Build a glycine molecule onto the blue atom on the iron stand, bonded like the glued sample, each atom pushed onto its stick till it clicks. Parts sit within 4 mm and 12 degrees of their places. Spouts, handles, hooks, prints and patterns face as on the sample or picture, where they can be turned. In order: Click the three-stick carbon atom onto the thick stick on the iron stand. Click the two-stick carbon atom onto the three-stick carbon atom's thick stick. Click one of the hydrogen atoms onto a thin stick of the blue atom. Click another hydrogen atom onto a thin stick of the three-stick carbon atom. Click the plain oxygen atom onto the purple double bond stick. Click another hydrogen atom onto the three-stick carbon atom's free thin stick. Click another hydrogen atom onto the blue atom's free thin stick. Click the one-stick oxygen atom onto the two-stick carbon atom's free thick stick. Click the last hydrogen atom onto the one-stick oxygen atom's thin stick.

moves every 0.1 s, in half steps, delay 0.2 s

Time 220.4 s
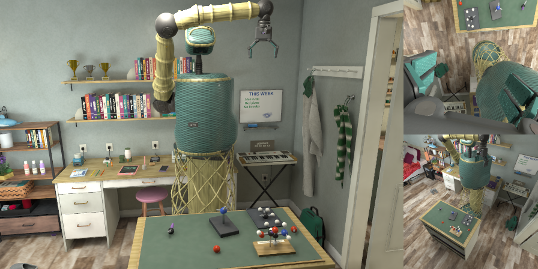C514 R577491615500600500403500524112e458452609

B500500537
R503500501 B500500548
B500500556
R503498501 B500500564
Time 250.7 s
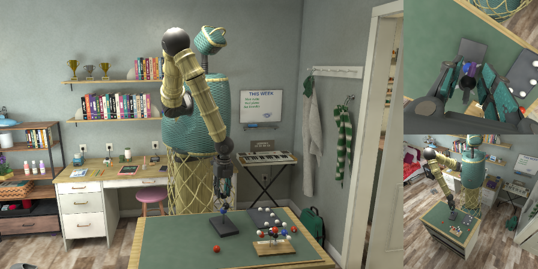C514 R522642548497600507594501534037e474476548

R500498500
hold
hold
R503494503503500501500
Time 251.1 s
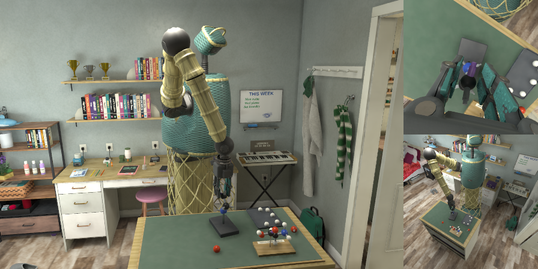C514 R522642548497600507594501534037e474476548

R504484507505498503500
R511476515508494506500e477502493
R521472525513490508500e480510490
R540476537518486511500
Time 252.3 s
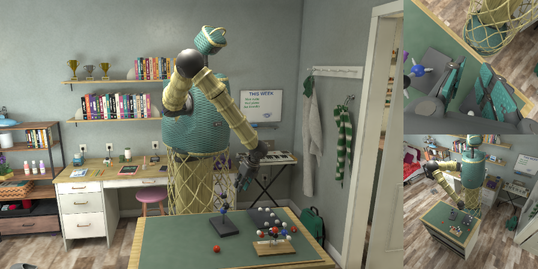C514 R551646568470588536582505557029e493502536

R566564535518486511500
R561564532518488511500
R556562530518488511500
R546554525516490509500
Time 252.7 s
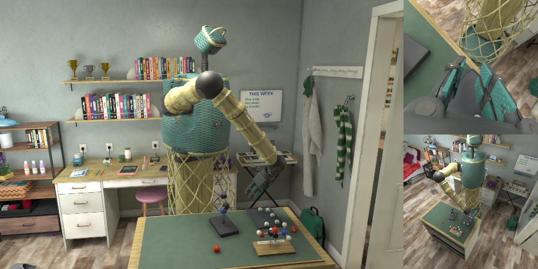C514 R565659575458579545575503566029e511525535

R535544518513492506500
R522530509508494504500
R512516504503496501500
R503506503
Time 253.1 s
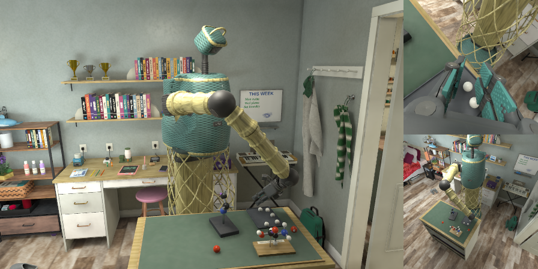C514 R574669579450571550571500571029e522541538

R501502502500500500500
hold
hold
R500508500
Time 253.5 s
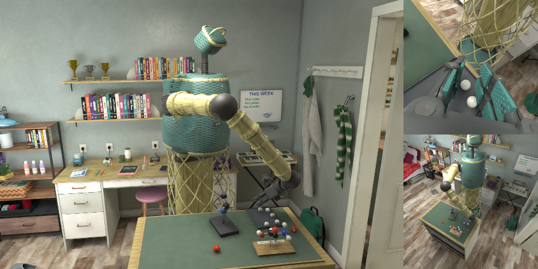C514 R574670579450571549570500571029e522542538

R500518500
R501528502e510516505
R501532502
R501528502
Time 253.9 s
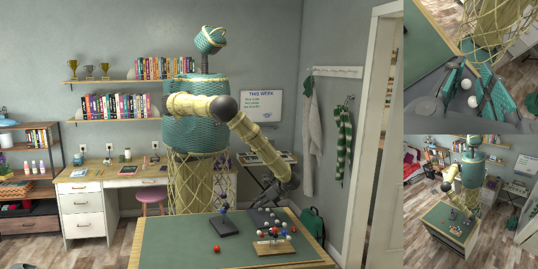C514 R574674579450571549570500571029e524544538

R499518498
hold
hold
R501500502500500500471
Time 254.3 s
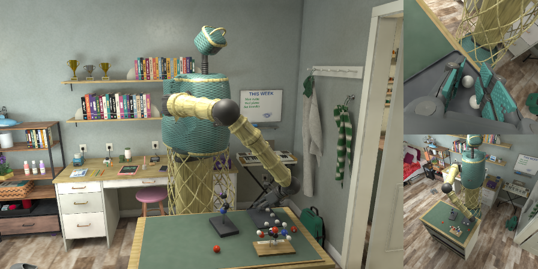C514 R574678579450571549570500571029e525548539

hold
hold
hold
hold
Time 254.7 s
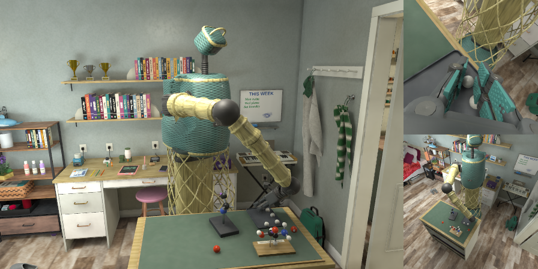C514 R574678579450571550570500571021e525548539

hold
R498488501499500496500
R496474499499500492500
R489452497497502484500
R478434499497502478500
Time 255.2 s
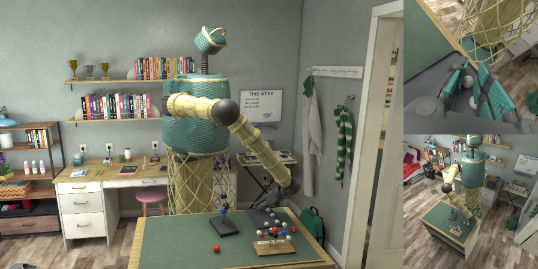C514 R574676579451572549570499571021e523545538

R465418497495504472500
R450414496496504470500e392398473
R434420492495504466500
R423432490495504466500
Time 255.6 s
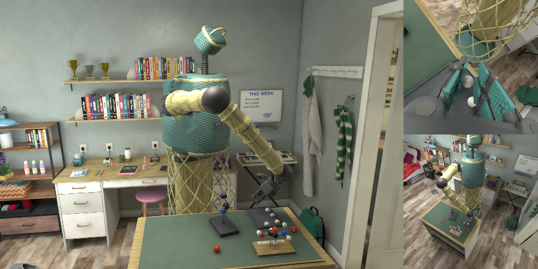C514 R568662579466581547570489570021e504525532

R410446488495504466500
R403460488496504468500
R401474487496502468500
R398484486496502468500
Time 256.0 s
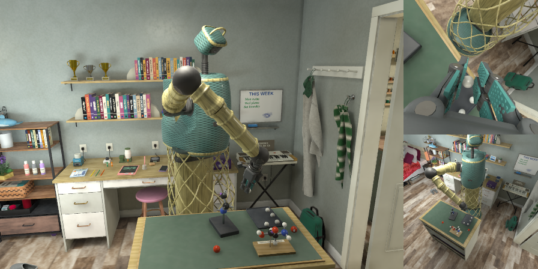C514 R550648577490589544567474569021e471510529

R395494482494504468500e331490512
R397502482494504468500e343492523
R408508482494502470500e353506526
R417512484496502474500e352528530
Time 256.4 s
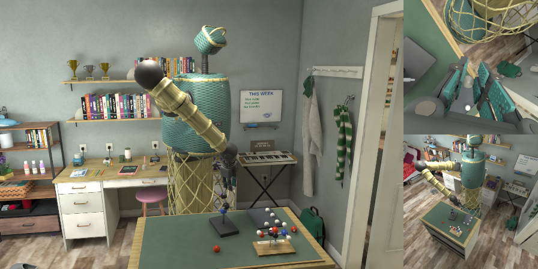C514 R528646573514591540561460569021e435507531

R425516483496502476500
R431518483494502477500
R437520481495502478500
R443522481495502478500
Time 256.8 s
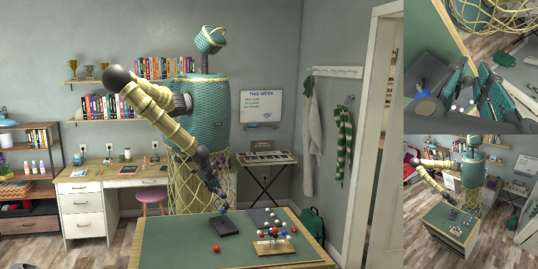C514 R510649569533587536553451569021e402516539

R447526480497504478500
R450526477496504476500
R460530473496502474500
R477532468493502473500
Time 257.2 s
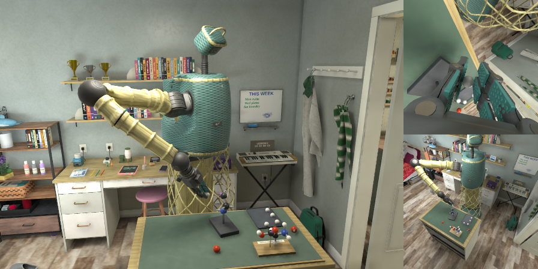C514 R497654564549581533545445570021e372534554

R489534466493504473500
R506528468496504474500
R521520474497504478500
R530518475496502480500
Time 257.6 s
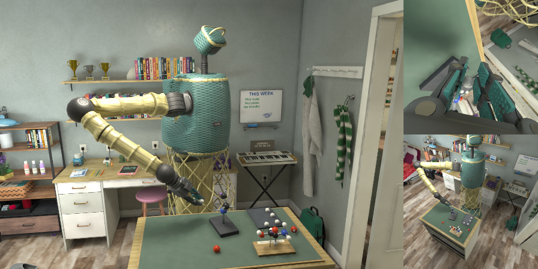C514 R492661557565570529534439572021e360551564

R534516476496502480500
R541512478496504480500
R545510483496504482500
R537504490496502489500
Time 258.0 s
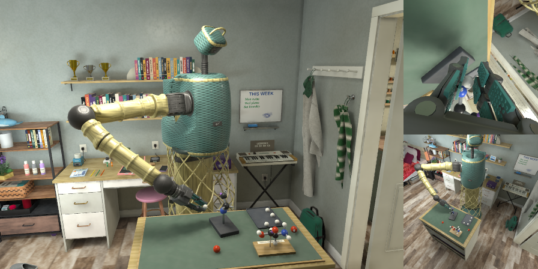C514 R498664552575560526526436573021e363558561

R523500494497500492500
R513498500
hold
hold
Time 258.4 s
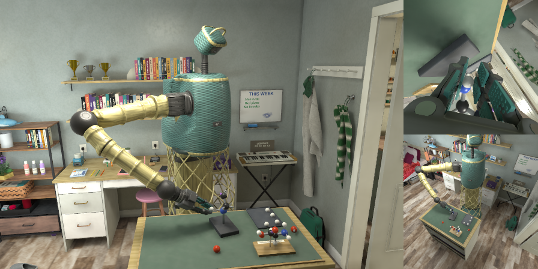C514 R505665549580555524522436574021e365562558

R503500501
R506500500499500498500
R511500496e501518502
R511500496499500498500
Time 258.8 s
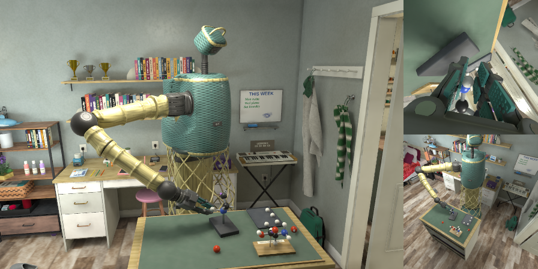C514 R505665549581554524521436574021e366562558

R510500499
R510498499
R510500499e502510499
R513500500e504514499
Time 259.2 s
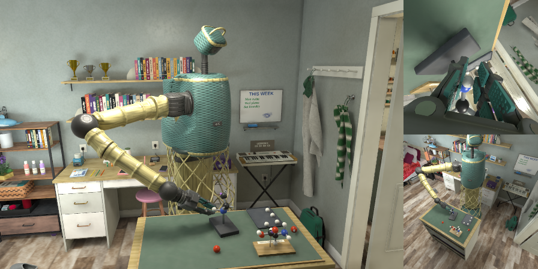C514 R507665548581553524521436574021e366564558

R511500501e504512499
Re507506496
hold
R511500501
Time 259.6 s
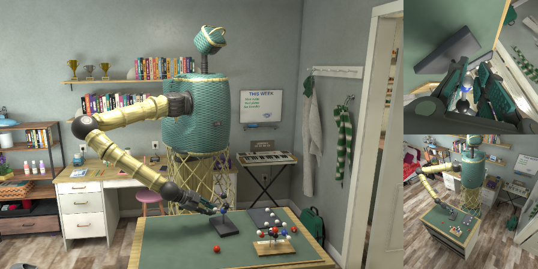C514 R508665548581553524521436574021e366566558

hold
hold
hold
R511502501
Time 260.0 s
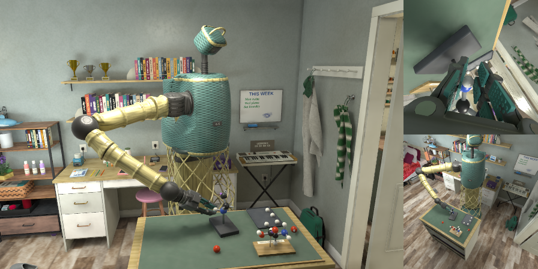C514 R508665548581553524521436574021e366566558

hold
hold
R504500501
R499500503
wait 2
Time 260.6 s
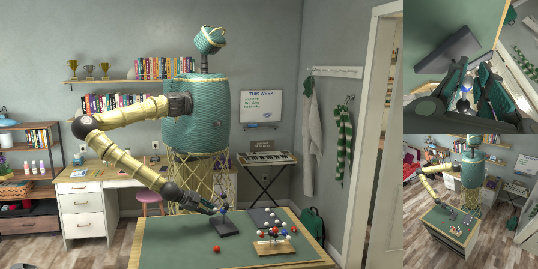C514 R508665548581553524521436574021e366566558

R501500502500498500510
R501500502500498500509
hold
hold
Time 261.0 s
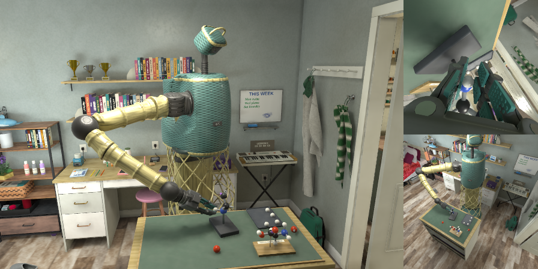C514 R508666548581553524521436574026e366566558

hold
hold
R496490499499500503500
R491478497498498507500
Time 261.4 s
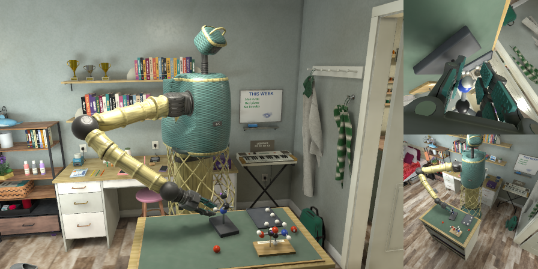C514 R508666548581553524520436574030e366566558

R488458496497494511500e487472511
R485440494497490518500e480470517
R483430493495488523500e480466517
R487422494494488525500
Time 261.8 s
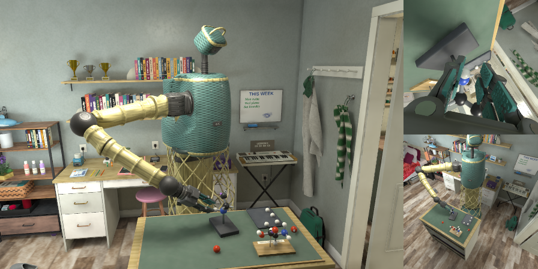C514 R505657547575560526523439576030e363561561

R499418496495486529500
R514414497494484532500
R532420502494484532500
R547430509494484534500
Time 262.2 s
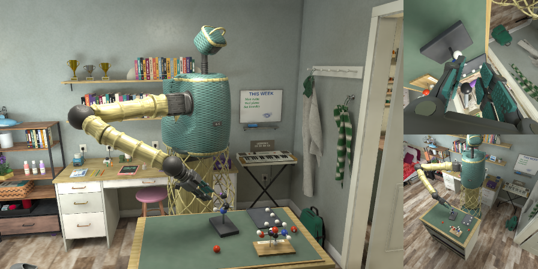C514 R504640546558576529527448581030e364552560

R561442513494484534500
R575454515494482534500
R580468520494484532500
R585476520493484530500e650438425
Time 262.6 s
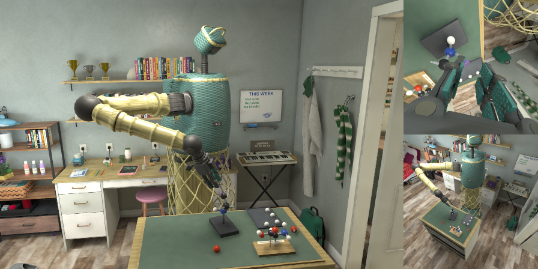C514 R516627548535589531529459586030e383538544

R583488521493486530500e651448435
R583498521492486528500e657452446
R582504519494486527500
R585510520494486527500
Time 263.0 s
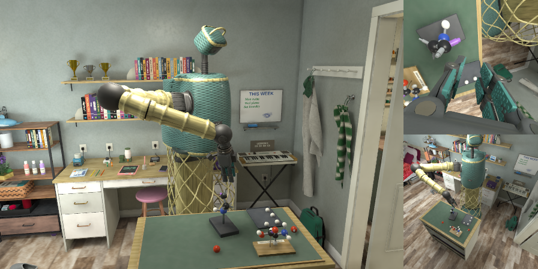C514 R534624553511595528527470591030e416526530

R585518520494488527500
R583526521492488528500
R580532520492486528500
R580540520492486528500
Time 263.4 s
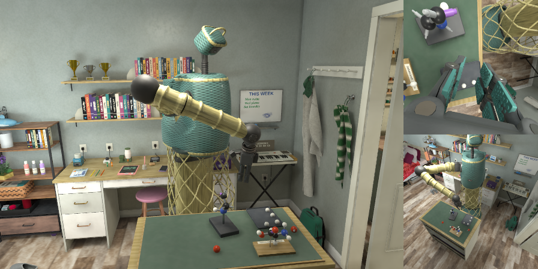C514 R553628557487596524523479595030e454520525

R582550519493486530500
R578558518493484530500
R573566518493484530500
R565574516493484530500
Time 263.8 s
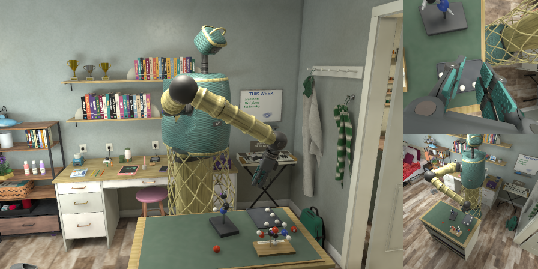C514 R570638561463591517516488598030e491525528

R555580513491484530500
R544582511491486528500
R534582508492486526500
R523574505495488523500
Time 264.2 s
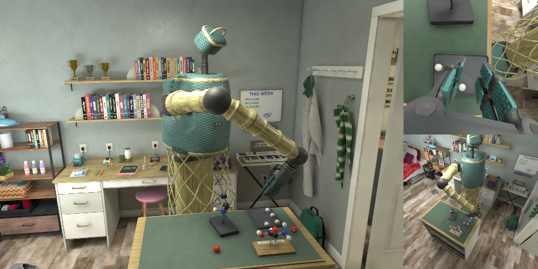C514 R583655564442581508507496600030e521539538

R514560504496490518500
R504542501496492512500
R502526499496496506500
R499512498
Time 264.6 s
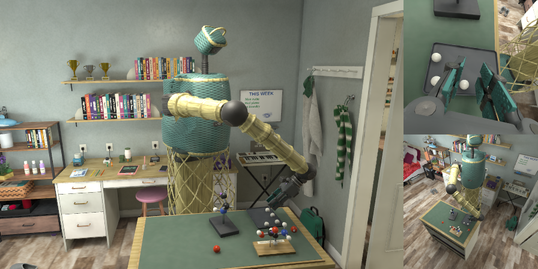C514 R587668565430571501500499600030e536552546

R500504500500498500500
hold
hold
R498508501
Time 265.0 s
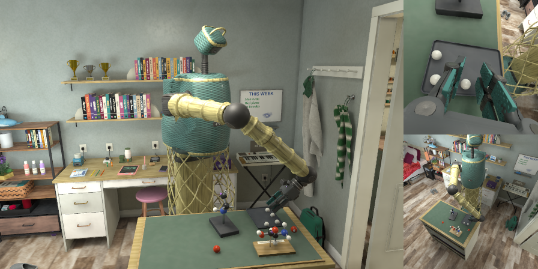C514 R587670565429571499499500600030e537553547

R498518501
R498528501
R500532500
R498526501
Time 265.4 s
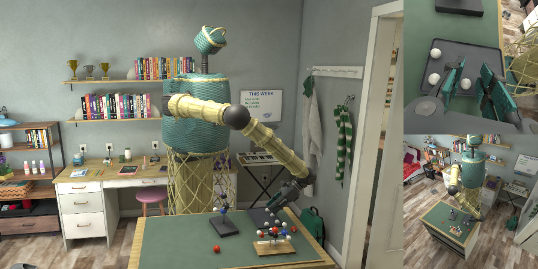C514 R587674565429571499499500600030e538556548

R498516501
R500506500
R500502500
hold
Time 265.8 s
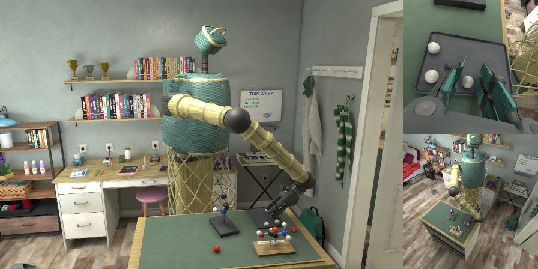C514 R586678565429571499499500600030e538559548

R500500500500500500470
hold
hold
hold
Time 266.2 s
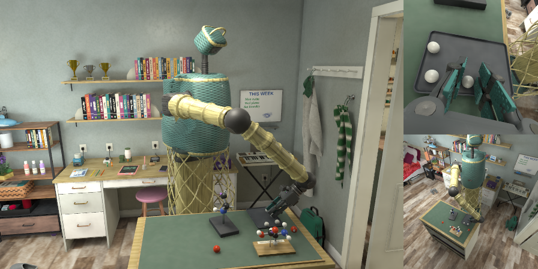C514 R586678565429571499499500600021e538559548

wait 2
R499496498503498501500
R499492498507494502500
R498486494513488502500
R495482491518484504500
